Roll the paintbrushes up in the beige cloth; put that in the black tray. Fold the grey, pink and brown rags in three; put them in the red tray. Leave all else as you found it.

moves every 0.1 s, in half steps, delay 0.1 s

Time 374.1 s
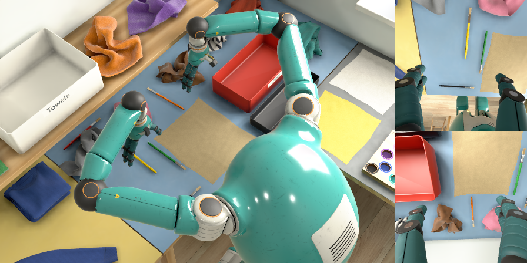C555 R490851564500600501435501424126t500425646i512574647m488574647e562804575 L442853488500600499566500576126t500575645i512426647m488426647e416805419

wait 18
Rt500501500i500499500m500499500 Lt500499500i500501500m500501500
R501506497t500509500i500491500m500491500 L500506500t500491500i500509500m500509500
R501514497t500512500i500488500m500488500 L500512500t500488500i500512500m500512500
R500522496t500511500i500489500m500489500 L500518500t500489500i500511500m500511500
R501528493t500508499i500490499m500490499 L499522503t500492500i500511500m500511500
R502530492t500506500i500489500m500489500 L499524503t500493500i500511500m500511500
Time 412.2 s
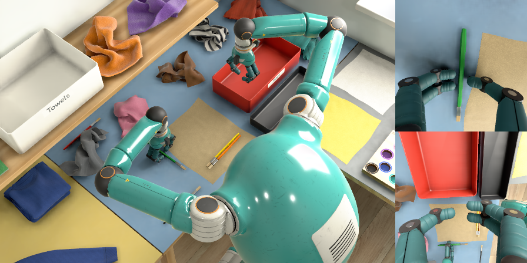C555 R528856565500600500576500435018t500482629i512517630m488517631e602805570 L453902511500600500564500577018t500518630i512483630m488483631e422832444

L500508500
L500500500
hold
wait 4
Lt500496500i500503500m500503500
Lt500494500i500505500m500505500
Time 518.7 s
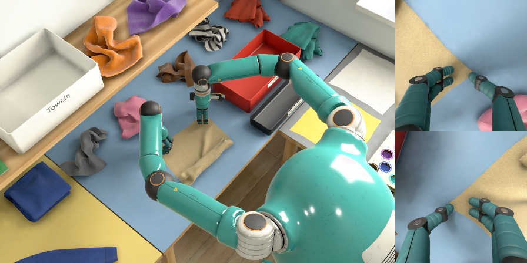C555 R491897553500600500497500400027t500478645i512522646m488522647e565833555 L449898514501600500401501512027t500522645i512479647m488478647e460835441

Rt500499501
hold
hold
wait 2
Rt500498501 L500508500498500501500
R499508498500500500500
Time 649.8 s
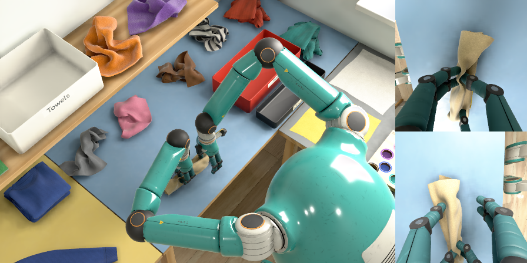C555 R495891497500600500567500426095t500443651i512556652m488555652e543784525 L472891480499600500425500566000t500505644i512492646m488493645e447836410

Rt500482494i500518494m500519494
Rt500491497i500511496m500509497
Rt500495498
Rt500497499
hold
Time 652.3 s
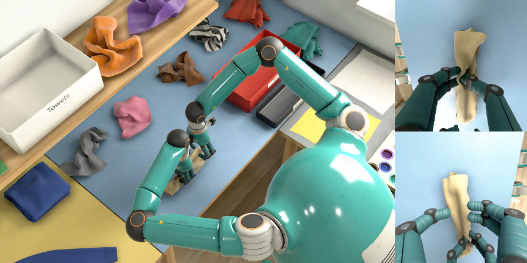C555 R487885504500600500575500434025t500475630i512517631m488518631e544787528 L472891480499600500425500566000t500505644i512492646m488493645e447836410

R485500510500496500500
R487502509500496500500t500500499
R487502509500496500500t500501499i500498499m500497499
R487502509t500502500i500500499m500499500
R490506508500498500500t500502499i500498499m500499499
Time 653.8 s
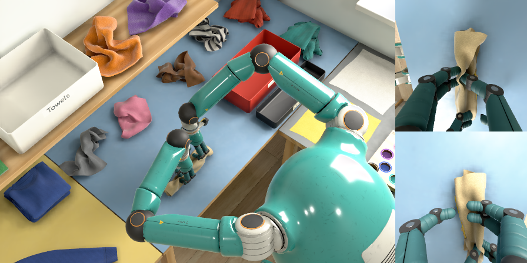C555 R482892508501600500577499437018t500482629i512517631m488517631e541794529 L472891480499600500425500566000t500505644i512492646m488493645e447836410

hold
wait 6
R496496502
R491492505499498503500
R489486508
R486482512
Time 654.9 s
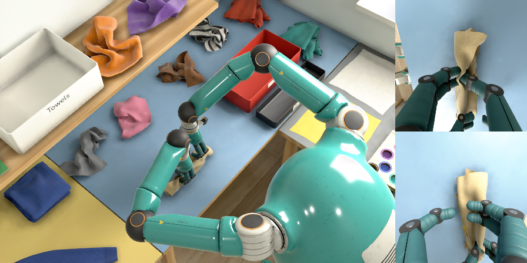C555 R480890509499600499578500437018t500482629i512517631m488517631e541794529 L472891480499600500425500566000t500505644i512492646m488493645e447836410

R483482511
R482484512
R480488513
R480492513
R483496511
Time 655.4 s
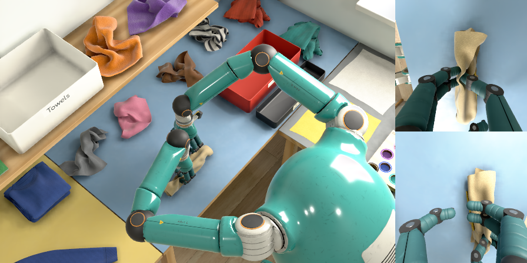C555 R475886512499600499578500437018t500482629i512517631m488517631e540795529 L472891480499600500425500566000t500505644i512492646m488493645e447836410

R487498509
hold
hold
R498500501
hold
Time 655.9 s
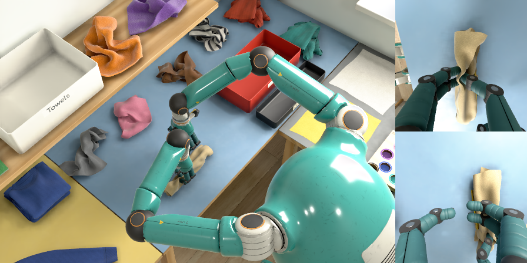C555 R473886513499600499578500437018t500482629i512517631m488517631e539796528 L472891480499600500425500566000t500505644i512492646m488493645e447836410

R500500500
Rt500500501
Rt500494507i500506506m500506506
Rt500478515i500524515m500524515
Rt500456517i500544517m500544517
Rt500452509i500548509m500548509
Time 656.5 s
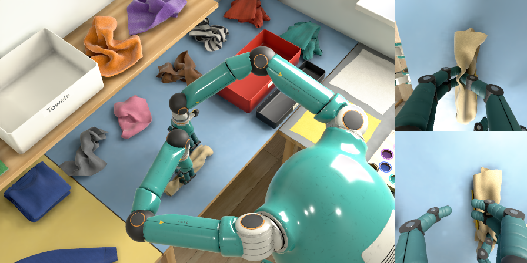C555 R473886513499600499578500437063t500460645i512540646m488540646e539796528 L472891480499600500425500566000t500505644i512492646m488493645e447836410

Rt500469502
Rt500486498
Rt500493498i500506498m500506498
hold
hold
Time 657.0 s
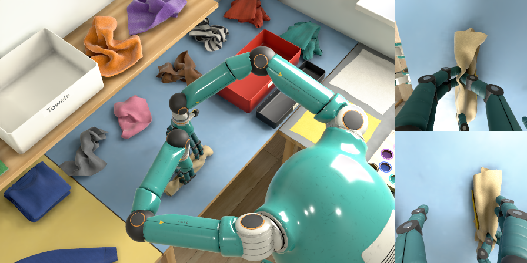C555 R473886513499600499578500437126t500426646i512573647m488574647e539796528 L472891480499600500425500566000t500505644i512492646m488493645e447836410

Rt500504500i500496500m500496500
Rt500512500i500488500m500488500
Rt500512500i500488500m500488500
Rt500510499i500489499m500489499
Rt500507500i500489500m500489500
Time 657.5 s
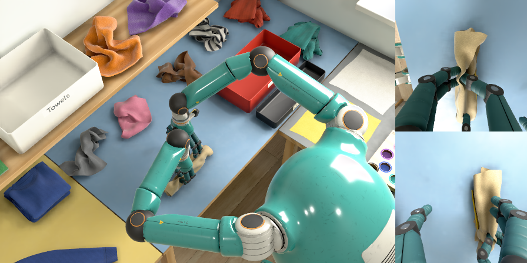C555 R473886513499600499578500437105t500438646i512560647m488560647e539796528 L472891480499600500425500566000t500505644i512492646m488493645e447836410

Rt500505500i500488500m500489500
Rt500505500i500488500m500488500
Rt500506500i500488500m500488500
Rt500508500i500488500m500488500
Rt500509500i500488500m500488500
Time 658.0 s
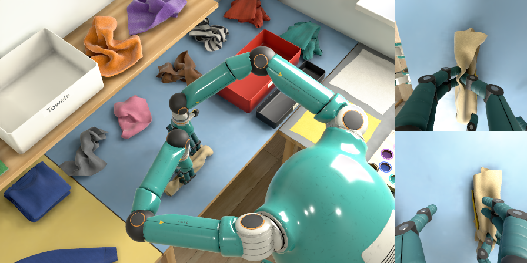C555 R473886513499600499578500437078t500447646i512543647m488543647e539796528 L472891480499600500425500566000t500505644i512492646m488493645e447836410

Rt500509500i500488500m500488500
Rt500509500i500488500m500488500
Rt500509500i500488500m500488500
Rt500510500i500489500m500489500
Rt500512500i500495500m500495500
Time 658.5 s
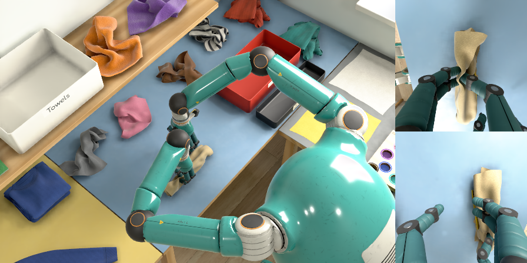C555 R473886513499600499578500437047t500461646i512525647m488525647e539796528 L472891480499600500425500566000t500505644i512492646m488493645e447836410

Rt500512500i500496500m500496500
Rt500513500
Rt500502499i500496499m500496499
Rt500505498i500494498m500493498
Rt500503500i500499500m500499500
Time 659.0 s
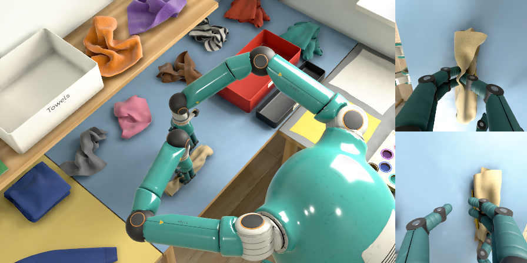C555 R473886513499600499578500437028t500474645i512519646m488520646e539796528 L472891480499600500425500566000t500505644i512492646m488493645e447836410

Rt500508499i500497500m500497500
Rt500511498i500495499m500495499
Rt500500501i500502500m500502500
R498502501t500497501i500504501m500504501
hold
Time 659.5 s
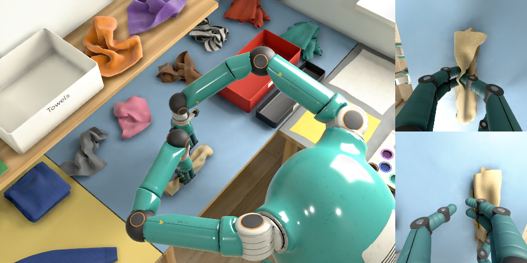C555 R473886514499600500578500437021t500480645i512518646m488519646e539796528 L472891480499600500425500566000t500505644i512492646m488493645e447836410

R498502501
Rt500499500
R499502503
hold
R498502501
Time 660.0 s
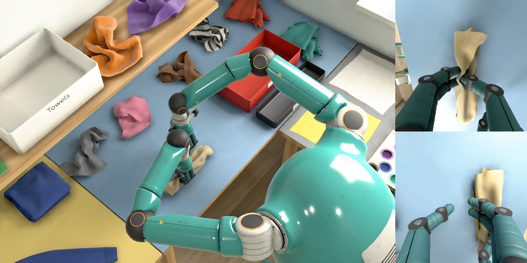C555 R473887514499600499578500437025t500478645i512520647m488521647e539797528 L472891480499600500425500566000t500505644i512492646m488493645e447836410

R498502501
R498502501
hold
R498502501
R496502502
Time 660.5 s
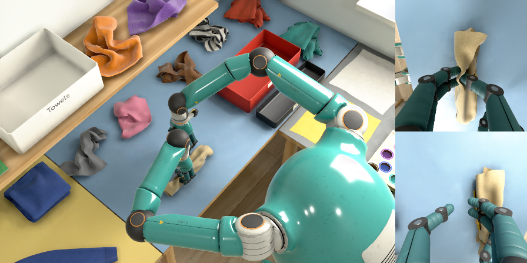C555 R473887514499600499578500437025t500478645i512520647m488521647e539797528 L472891480499600500425500566000t500505644i512492646m488493645e447836410

hold
R498500501
R499502503501500497500
hold
hold
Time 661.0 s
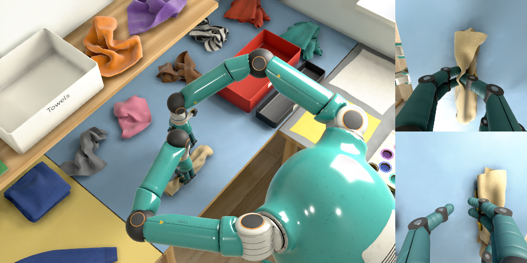C555 R472888515501600500578499437025t500478645i512520647m488521647e538798528 L472891480499600500425500566000t500505644i512492646m488493645e447836410

R498500501
hold
R498502501
R499502503
R499502503
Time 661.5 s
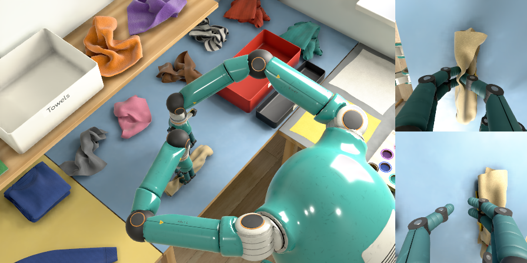C555 R472888515501600500578499437025t500478645i512520647m488521647e538799527 L472891480499600500425500566000t500505644i512492646m488493645e447836410

hold
R498502501
hold
R498502501
R498500501
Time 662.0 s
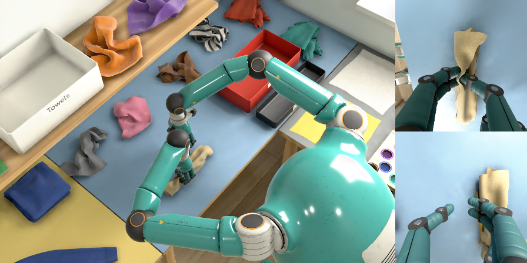C555 R471888515501600500578499437025t500478645i512520647m488521647e538799527 L472891480499600500425500566000t500505644i512492646m488493645e447836410

R498500501
hold
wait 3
R500504500
R500506500
R500510500
